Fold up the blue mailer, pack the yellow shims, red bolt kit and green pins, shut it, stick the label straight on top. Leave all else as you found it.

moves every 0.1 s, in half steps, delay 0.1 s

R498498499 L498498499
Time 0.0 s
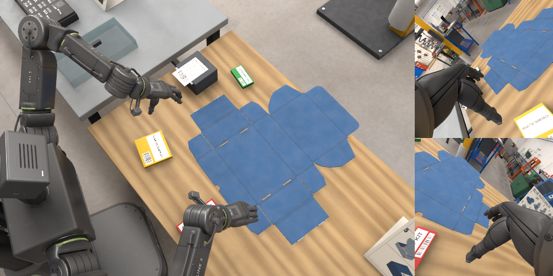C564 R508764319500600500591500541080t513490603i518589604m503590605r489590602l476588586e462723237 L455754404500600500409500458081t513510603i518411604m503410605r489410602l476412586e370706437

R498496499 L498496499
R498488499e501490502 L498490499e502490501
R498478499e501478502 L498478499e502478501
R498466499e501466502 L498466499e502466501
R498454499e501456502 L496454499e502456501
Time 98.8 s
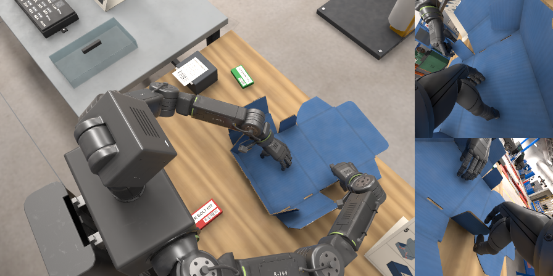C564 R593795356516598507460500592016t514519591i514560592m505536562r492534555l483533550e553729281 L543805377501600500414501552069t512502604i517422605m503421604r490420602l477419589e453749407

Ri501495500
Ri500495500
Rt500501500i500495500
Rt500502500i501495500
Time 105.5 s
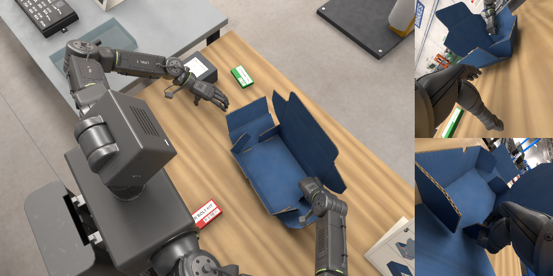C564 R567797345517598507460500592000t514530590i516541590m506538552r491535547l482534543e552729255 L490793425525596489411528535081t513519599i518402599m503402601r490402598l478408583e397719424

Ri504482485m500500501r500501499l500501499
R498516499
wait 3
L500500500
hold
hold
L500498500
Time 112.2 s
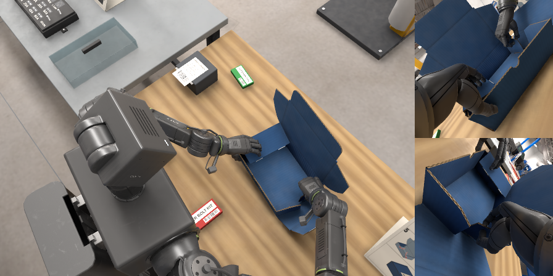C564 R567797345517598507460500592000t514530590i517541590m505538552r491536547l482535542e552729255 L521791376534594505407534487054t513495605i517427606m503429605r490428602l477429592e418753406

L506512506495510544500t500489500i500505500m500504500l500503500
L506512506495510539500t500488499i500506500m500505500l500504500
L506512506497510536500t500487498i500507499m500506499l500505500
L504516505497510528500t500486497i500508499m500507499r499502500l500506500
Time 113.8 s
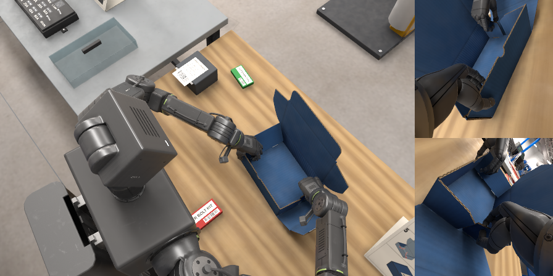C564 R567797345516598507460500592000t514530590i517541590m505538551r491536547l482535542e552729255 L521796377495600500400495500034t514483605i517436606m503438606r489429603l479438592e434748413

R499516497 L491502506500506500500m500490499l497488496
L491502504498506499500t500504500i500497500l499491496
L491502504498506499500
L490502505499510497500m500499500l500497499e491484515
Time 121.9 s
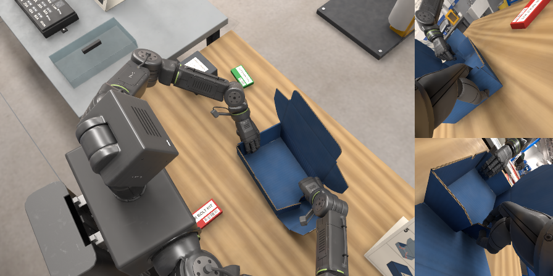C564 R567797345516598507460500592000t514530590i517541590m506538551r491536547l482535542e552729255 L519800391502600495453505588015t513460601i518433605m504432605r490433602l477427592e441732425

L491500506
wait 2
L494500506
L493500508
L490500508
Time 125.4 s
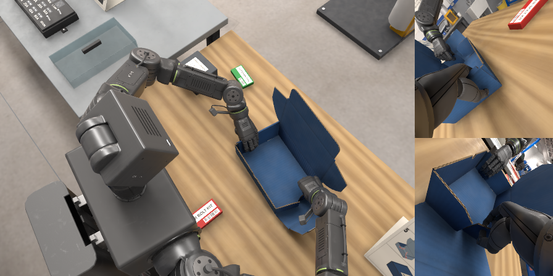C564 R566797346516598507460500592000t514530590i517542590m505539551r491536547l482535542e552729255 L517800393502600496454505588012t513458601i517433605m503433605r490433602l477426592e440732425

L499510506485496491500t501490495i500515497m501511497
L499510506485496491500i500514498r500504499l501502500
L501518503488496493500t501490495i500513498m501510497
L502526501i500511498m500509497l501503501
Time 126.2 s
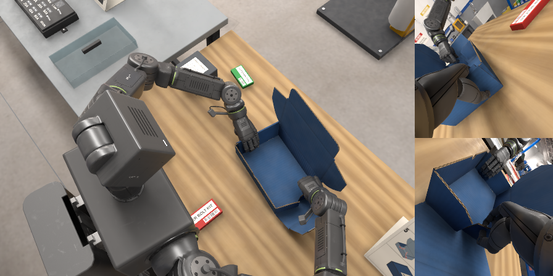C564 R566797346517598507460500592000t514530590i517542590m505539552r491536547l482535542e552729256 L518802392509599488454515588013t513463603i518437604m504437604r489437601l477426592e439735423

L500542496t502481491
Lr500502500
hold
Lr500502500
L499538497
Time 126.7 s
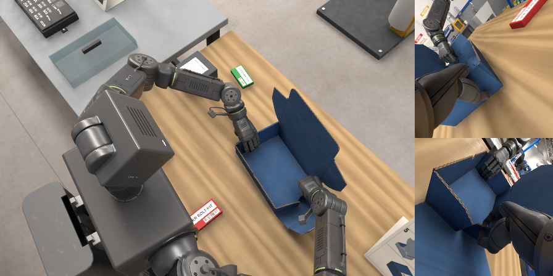C564 R566797346517598507460500592000t514530590i517542590m505539552r491536547l482535542e552729256 L518802392510599489454515588013t514464603i518438605m503438604r489438601l476425591e439735423

hold
Lr500502500
hold
Rt502512494i502490493m500500501 L499534497t503472483i499511498m500504499l501503501
R502518492t500500499i500499500 L499528497t504468480i499513497m500506498
R502516492t500499500i500501500 L499522497t504468479
R504512493t500498500i500501500m500500501 L499514497
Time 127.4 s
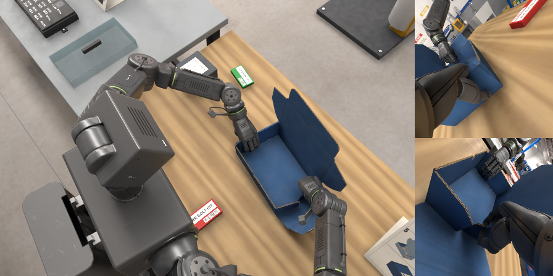C564 R566797346517598507460500592000t513530590i516542590m505539551r491536547l482535542e552729256 L518802392510599489455514588011t514463603i517440604m503440604r489439602l476425592e439735423

R504500493t501498500i500502500 L500512496r500499500
R502478492t501497500i500504500m500499501 L500512496492496505500
R503454495t500492501i498511501m500499503r500500501l500499501
R499432497t499487501i497518500m500498505r500498505l500498504 Li500512497r500501500
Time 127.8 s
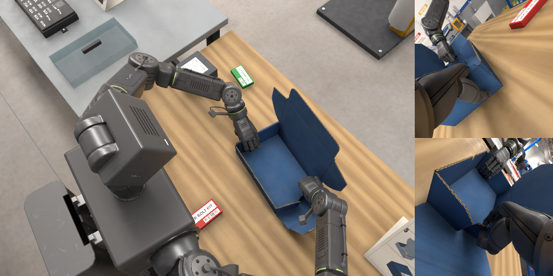C564 R566796345516598506460501592002t514527590i516545591m505540552r491536547l482535542e552728255 L518802392508599489455513588009t514462603i517441604m503440604r489439602l476426592e439735423

R497436501t499490500i497517500m500498509r500499504l500499503 Lt504473482r500502500l500501500
R497458501t500496500i499509500m500500506r500499506l501499505 Lt504473482i500516495m501507498r500504499
Ri500502500m500499504 Lr500504499
Rm500500502r500499504l501499503 Lt504473482r500504500
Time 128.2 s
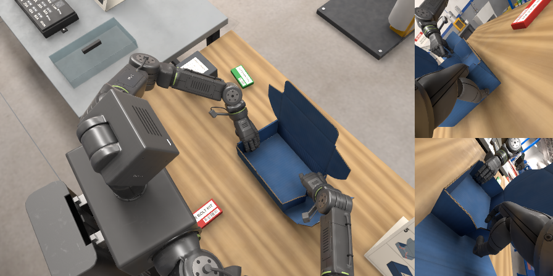C564 R567786345516598507460500592021t513516590i514563591m505537560r492534551l482534546e554724252 L519802392508599487453515587005t514458601i517440604m503441604r489441601l477428592e439735423

Rm500499502r500500502 Lt504472482m500507498l500501500
Rl500500501
Rr500500501l500500501 Lr501500500
hold
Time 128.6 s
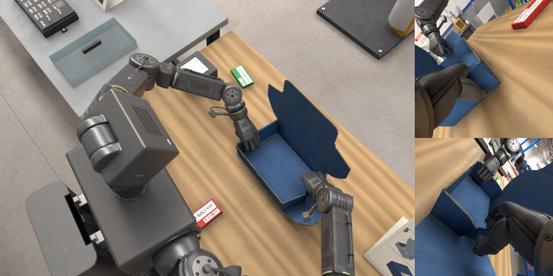C564 R567785345516598507460500592019t514517590i514562591m505536562r492534555l482533549e554724252 L519802392508599487453515587004t514458602i517441604m503442604r489442602l476429592e438735423

R497500498
Lr500502499l500501500
R498498496
hold
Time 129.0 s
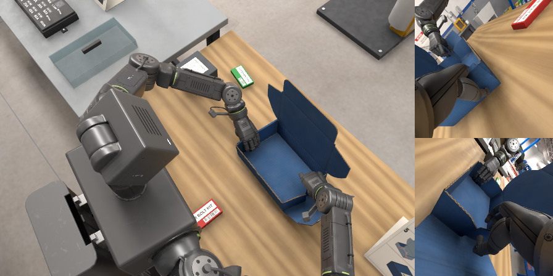C564 R566785345516598507460500592019t513517590i514562591m505536562r492534556l482533550e554724252 L519802392508599487453515587004t514458602i517441604m503442604r490442602l476429592e438735423

Lr500503499
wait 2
R500496500 L498508496502500504500
R497490498 L499508495506500506500
R487490487500496504500 L499508495509500508500
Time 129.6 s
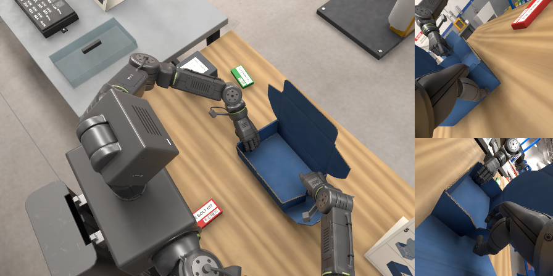C564 R566785345516598507460500592019t513517590i514562591m505536562r492534556l482533550e554724252 L519802392508599488453514587004t514457602i517441604m503442604r490442601l476430592e438735423

R473494474498492508500 L500510493509500508500
R465498465495488511500 L500510493508500510500
R463500464494488513500 L500510493508500510500
R473500474
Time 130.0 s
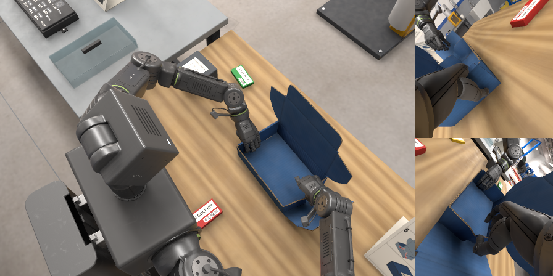C564 R562784340511599506456500590019t513517590i514562591m505536562r492534556l482533550e553723249 L519802391504600494453507588004t514457602i517441604m503442604r490442601l476430592e440734424

L498510496504498505500
hold
hold
L497512498499500502500
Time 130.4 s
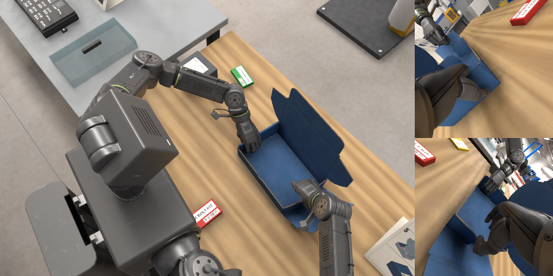C564 R559784338508600505454500589019t513517590i514562591m505536562r492534556l482533550e553723247 L519802391502600497452504588003t514457602i517441604m503442604r490442601l476430592e441734424

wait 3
R499520497
R500540496497498501500
R501556494e497514512
R503556495e496516514
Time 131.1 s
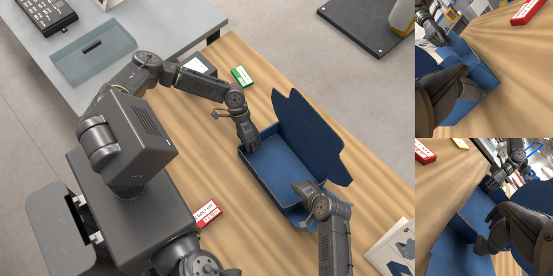C564 R559787338508600504454500589019t513517590i514562591m505536562r492534556l482533550e552724247 L519802391502600497452504588003t514457602i517441604m503442604r490442601l476430592e441734424

R502540497
hold
hold
hold
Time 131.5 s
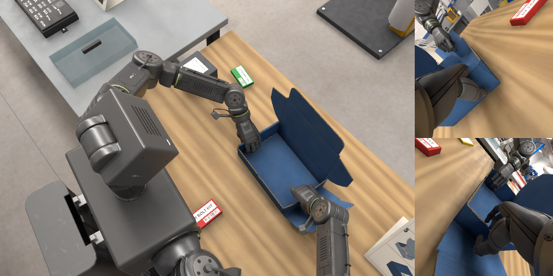C564 R560794337508600504453500588019t513517590i514562591m505536562r492534556l482533550e552726249 L519802391502600497452504588003t514457602i517441604m503442604r490442601l476430592e441734424

hold
Rt501505500i500496501
hold
Ri501495500
Ri500495500
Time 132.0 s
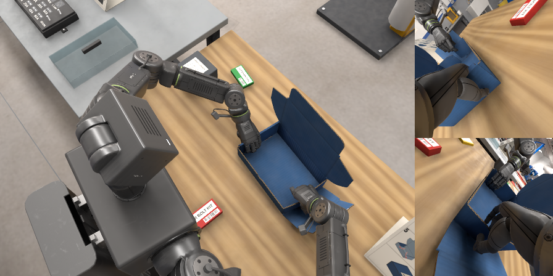C564 R560794337508600504453500588014t514521590i514558592m505536562r492534556l482533550e552726249 L519802391502600497452504588003t514457602i517441604m503442604r490442601l476430592e441734424

Rt500501500i501495500
Rt500501500i500495500 Lt504473482i500515496r500503500l501500500
Rt500502500i501495500
Rt500503500i500495500
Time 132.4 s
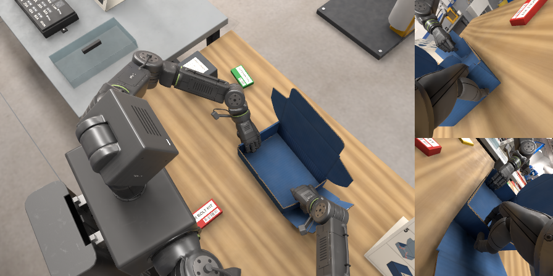C564 R560794337508600504453500588009t514523590i515553592m505536562r492534556l482533550e552726249 L519802391502600497452504588003t514457602i517441604m503442604r490442602l477430592e441734424

Rt500504500i500495500 Lr500499500
Rt500504500i500495500
Ri501495500
Rt500503500i501495500 Lr500503499
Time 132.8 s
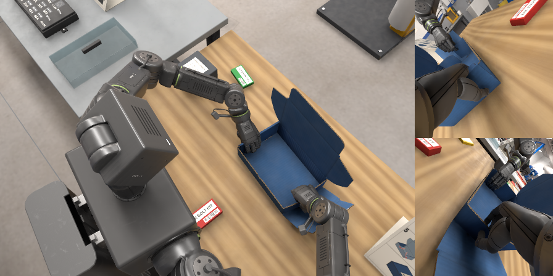C564 R560794337508600504453500588002t514527591i515547592m505536562r492534556l482533550e552726249 L519802391502600497452504588003t514457602i517441604m503442604r490441602l477429592e441734424

Rt500503500i501496499
Rt500504500
Rt500504500i500500499
Rt500500499i500499499
Rt501508495i501492495m500500499r500500499l500500499
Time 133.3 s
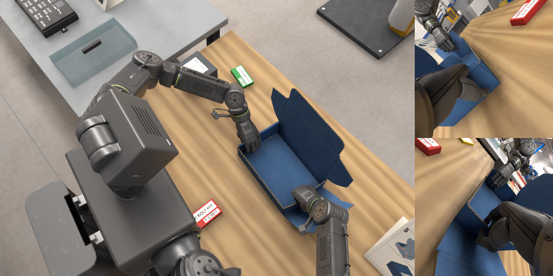C564 R560794337508600504453500588000t514531591i516544592m505537562r492534556l482533550e552726249 L519802391502600497452504588003t514457602i517441604m503442604r489442601l477429592e441734424

Rt502515490i503484489m500500497r500500497l500500498
Rt503521486i504481484l501500498
Rm500500497l501500498
Ri505480483m500500497r500500498l501501498
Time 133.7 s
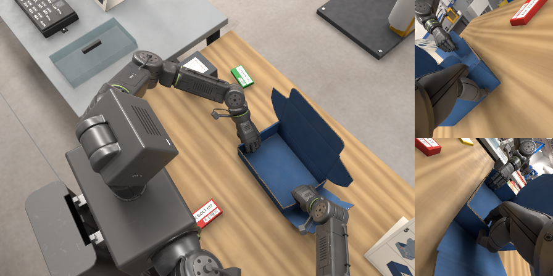C564 R560794337508600504453500588000t514531590i516543591m505537560r492534553l482533548e552726249 L519802391502600497452504588003t514457602i517441604m503442604r489442601l477430592e441734424

R501500498t504521485i505480483r500500498l500500498
Rm500500497r500500498l500500498 Lt504474483l499500500
Rr500500498l500500498
hold
Rm500500498r500500498l500501498
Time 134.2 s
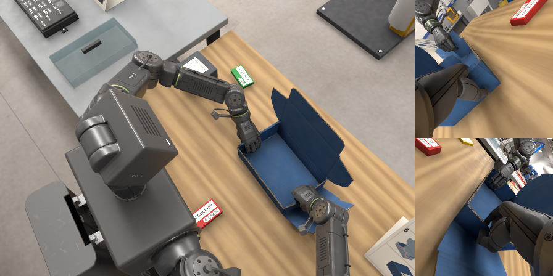C564 R560794337508600504453500588000t514531591i516543592m505537556r492534550l482533545e552726249 L519802391502600497452504588003t514457602i517441604m503442604r489442601l476429592e441734424

hold
R499504506
R500506512m500501498r500501499l500501499
R501508514
R502510515
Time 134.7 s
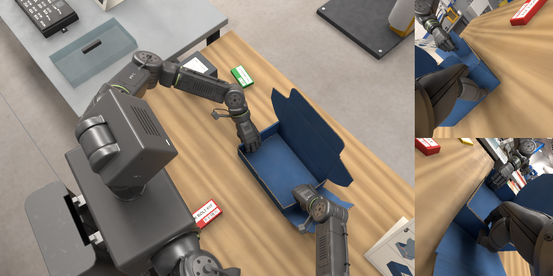C564 R560794338508600504453500588000t514531590i516543592m506537553r492534548l482534543e552726250 L519802391502600497452504588003t514457602i517441604m503442604r489442601l476429592e441734424

R503512514
R503512511r500501499
hold
R502512504
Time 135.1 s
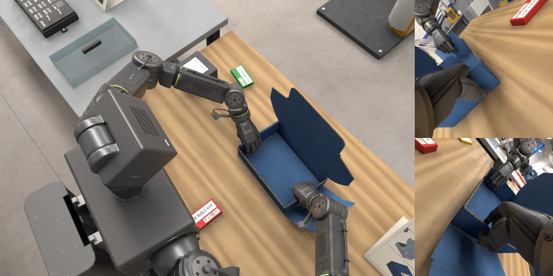C564 R560795340508600504453500588000t514531590i516543591m506538553r492535548l482535543e552727252 L519802391502600497452504588003t514457602i517441604m503442604r489442601l476429592e441734424

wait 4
R502514501
Lr500501500l501500500
hold
hold
L497510498t502486493i500508498m500503499
L497508498t500501500i500501500m500501500r500501500l499500500
Li500499500m500499500r500499500l499499500
L497506498
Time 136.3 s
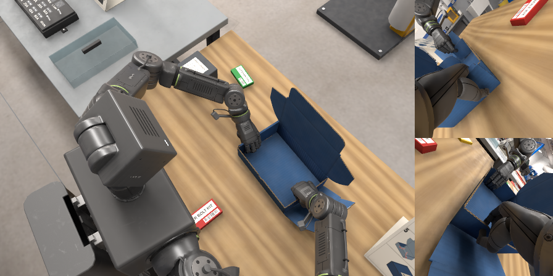C564 R560795340508600504453500588000t514531590i516543591m506538553r492535547l482535543e552727252 L519802391502600496452504588005t514458602i517441604m503442604r489442602l477429592e442734424

L497504498
R497510498
R495510497 Lt500498499i500501500m500501500r500502500
Lr500503500l501500500
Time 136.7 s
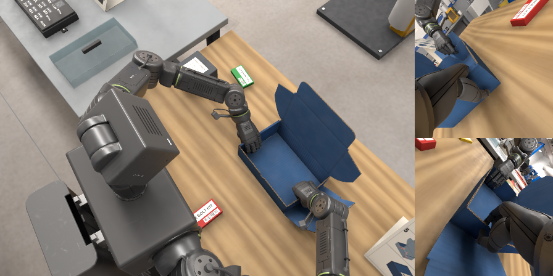C564 R561796341508600504453500588000t514531590i516542591m506538553r492535547l482535543e552728252 L519802391502600496452504588008t514460603i517439605m503440604r489441602l476428592e441734424

R496510500 Lt500497499i500502500
R496512500
Lt501496499r500502499
R497514498 Lr500503499l500501500
hold
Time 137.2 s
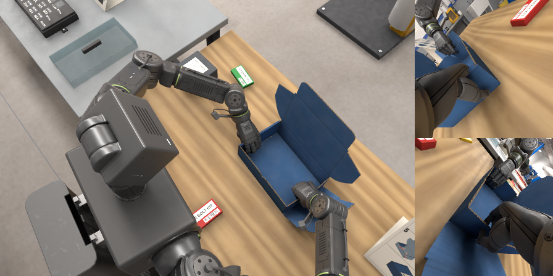C564 R561796341508600504453500588000t514531590i516543591m506538553r492535547l482535543e552728253 L519802391501600496452504588007t513460603i517440605m503441604r489443602l476428592e441734424

L498504499t501496498
L498506499t501495498i500502499r501503499
L498514499e505500499
L498520499t501495498
L496526500r500503499
L496528500l500499500
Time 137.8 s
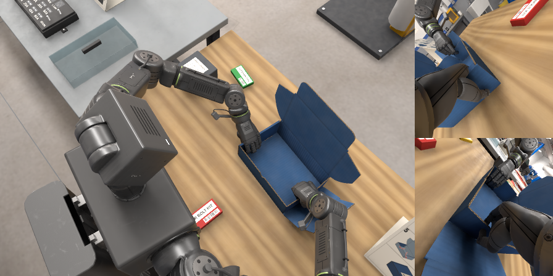C564 R561797341508600504453500588000t514531590i516543591m506538553r492535547l482535543e552728253 L519802391502600496452505588006t514460603i517441604m503441604r490443601l476429592e442733424

L496528500t501494497i500501500r500503500
hold
R497516498 Lt501493497m500502500r500503500
Lm500503499
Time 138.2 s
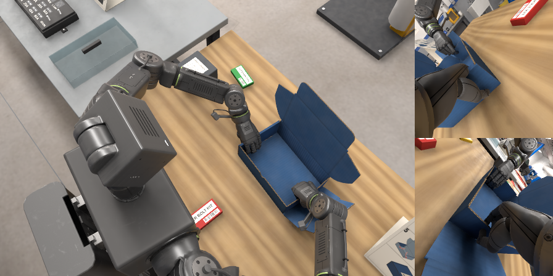C564 R560797341508600504453500588000t514531590i516543591m506538553r492535547l482535543e552728253 L519803391503600496452505588006t514460603i517441604m503442604r489444602l476428592e442733424

Lm500504499
Lt500492497m500504500
L496528500i500500501
L496532500t500491497m501504500l500501501
L496534500m501504499
L496536500t501491496m501505499
Lt501490495i500500499m500505498l500502500
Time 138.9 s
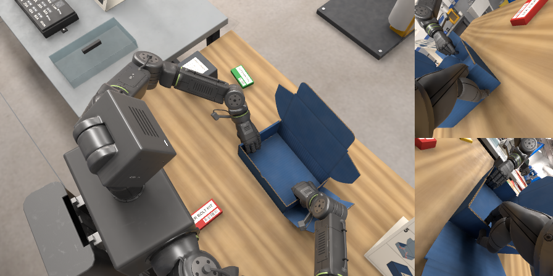C564 R560797341508600504453500588000t514531590i516543591m506538553r492535547l482535543e552728253 L519803391503600495452505588006t514460603i517441605m503443604r489444602l476428593e442734423

Lr500502499l500503500
Lm500505498l500502500
Lt500489495l500498499
Li500501500m500506498l500497499
Lt500488495i500502501r501502499l500497499
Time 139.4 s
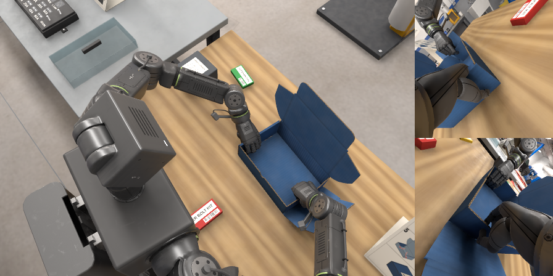C564 R560797341508600504453500588000t514531590i516543591m506538553r492535547l482535543e552728253 L519803391503600495452506588006t514460603i517441604m503444604r489445601l476431593e442734423

Li500503500
L495536501i500503500m500506497l500499500
Lt500487494
Li500503500m501507497
Li500504499r500502500
Lt500486493
Li500504499r499502500l501501500
Li500504499m500508497
Lt500485493i500505499
hold
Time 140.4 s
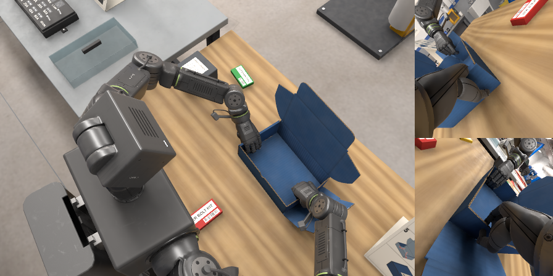C564 R560797341508600504453500588000t514531590i516543591m506538553r492535547l482535543e552728253 L519803391503600495452506588004t514460603i517442605m503444604r489444601l476428592e442734423

Lt499495498i500502500m500502500r501500500l501500500
L495534501t500492496i500505499
L495530501t501485493i500509498m501503500r501501500l500501500
L495526501t502483490i500511497m501504499l500501500
L495524501t502483491
Lm500505499l500501500
L496524500r500502500
hold
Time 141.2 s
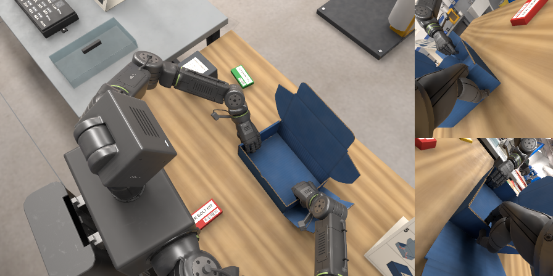C564 R560797341508600504453500588000t514531590i516543591m506538553r492535547l482535543e552728253 L519803391503600496452505588004t514460602i518443605m503444605r490444602l477430592e442734424

Ll500501500
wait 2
R501506498t502512494i502489493
R500510496t500499500i500499500
R499510495i500501500
R499506495t500498500i500502500
R502488497t500497500i500502500
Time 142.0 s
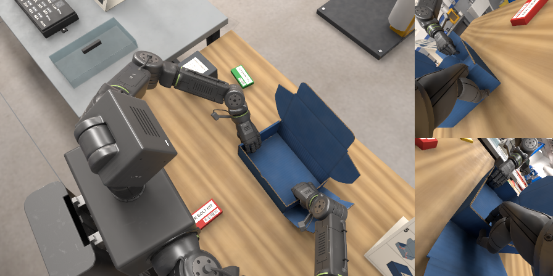C564 R560797340508600504453500588000t514530590i516544591m506538552r492535547l482535543e552728253 L519803391503600495452505588004t514460602i518443605m503444605r490444602l477431592e442734424

R504470500t500497500i499503500
R514454508501500498500t500492502i498511500m500499504r500499503l500500502
R527450517502500497500t500489501i498518499m500498506l500499503
R552462534505498491500t500491501i498514499m500499507r500498504l500498505
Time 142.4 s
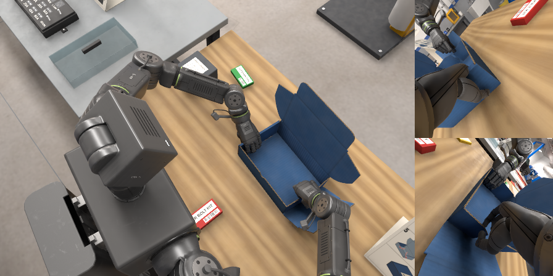C564 R562792340509600504453501588007t514525591i515551592m506537555r492535549l482535544e552726252 L519803391503600496452505588004t514460602i518443605m503444605r490444602l477431592e442734424

R571478545507498488500t500496500i499506500m500500505r500499505
R559492538506498490500m500500504l500500503
Rl500500501
Ri500499500r500500502l501500502
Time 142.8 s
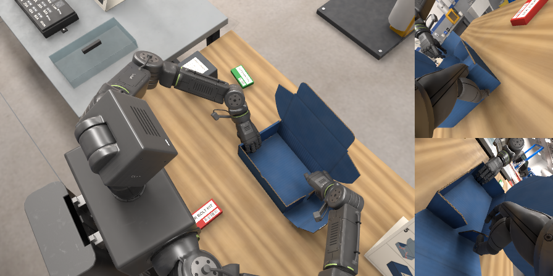C564 R572788347514599507452500588017t514518591i514561592m506536561r492533554l482533548e554726257 L519803391503600495452505588004t514460602i518443605m503444605r490444602l477431592e442734424

hold
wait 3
R501502503
hold
hold
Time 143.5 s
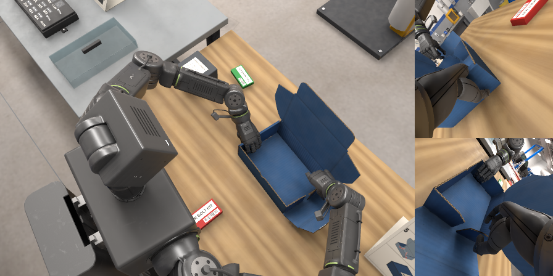C564 R573788347514599508452500588017t514518591i514560591m505536562r492533555l483533550e554726258 L519803391503600495452505588004t514460602i518443605m503444605r490444602l477431592e442734424

hold
R503514499501500498500
R504526500
R505536499
R505536499501502498500
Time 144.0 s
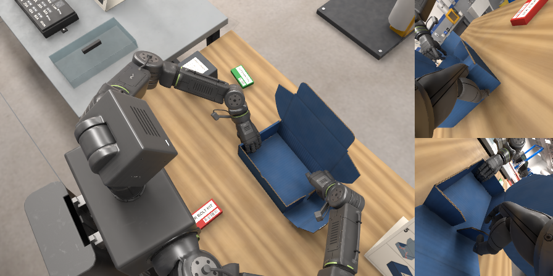C564 R573790347515599508452500588017t514518591i514560591m505536562r492533555l483533550e554727259 L519803391503600495452505588004t514460602i518443605m503444605r490444602l477431592e442734424

R503526499
hold
hold
hold
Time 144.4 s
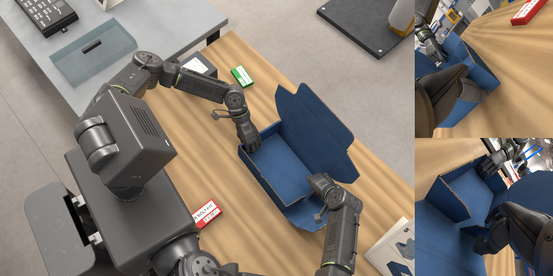C564 R574794347516598509453500588017t514518591i514560591m506536560r492533555l483533550e553729259 L519803391503600495452505588004t514460602i518443605m503444605r490444602l477431592e442734424

R500506500t500503500i500497500m499501503
Rt501505499i501495500
Rm500501503
Ri501495500
Rt500502500i500495500
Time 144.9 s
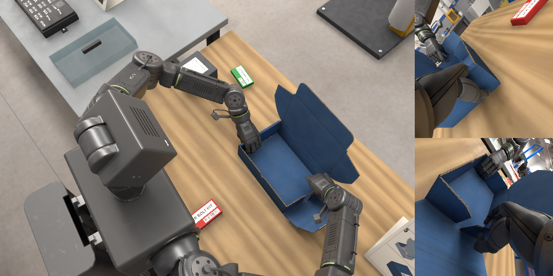C564 R574794347516598509453500588011t514522590i515556592m505536559r492533555l483533550e553729259 L519803391503600495452505588004t514460602i518443605m503444605r490444602l477431592e442734424

Ri500495500
Rt500502500i500495500
Rt500503500i501495500
Rt500503500i501495500
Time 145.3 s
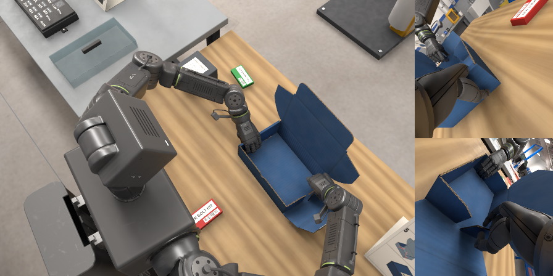C564 R574794347516598509453500588006t514525590i515551592m506536559r492533555l483533550e553729259 L519803391503600495452505588004t514460602i518443605m503444605r490444602l477431592e442734424

Rt500503500i501495500
Rt500503500i500495500
Rt500504500
Rt500504500
